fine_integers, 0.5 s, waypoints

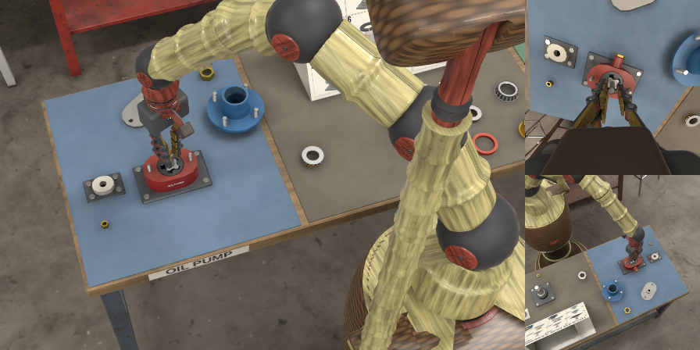R 560 371 98, 0 1 -100, 31 -95 -1, 19. Camera -410 563 1517, 50 -21 -84, -37 -93 1
55971,37135,9800,-30982,-4849,35,1856

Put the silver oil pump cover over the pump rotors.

64694,37229,13015,-30970,-4847,-5,4555
